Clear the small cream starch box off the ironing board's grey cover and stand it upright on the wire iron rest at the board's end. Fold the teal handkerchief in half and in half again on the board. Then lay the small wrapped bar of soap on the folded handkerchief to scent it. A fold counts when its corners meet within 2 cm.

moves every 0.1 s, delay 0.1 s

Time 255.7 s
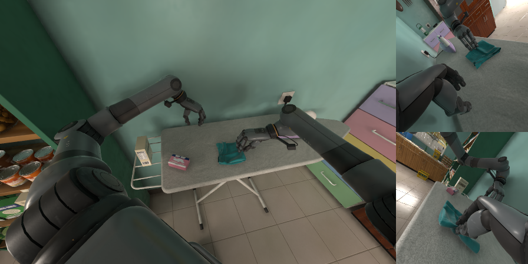C543 R552624351464593498407465513000t516537625i524551625m506551626r487548621e594569267 L494610385499600500400499500040t517481624i526425625m506425625r485425621e412574322

R504507498499500500500
R503504499
hold
hold
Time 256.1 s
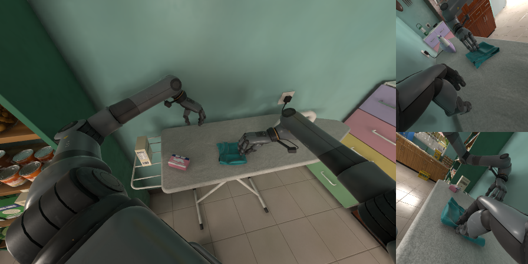C543 R554628350464593496407465513000t516537625i524551625m506551626r487548621e593571268 L494610385499600500400499500040t517481624i526425625m506425625r485425621e412574322

hold
R500502500498499493500
R499502500497499487500t501510497i500497499m500498498r500503500
R497502500497500487500t501500498i501509501m500508499r499510500
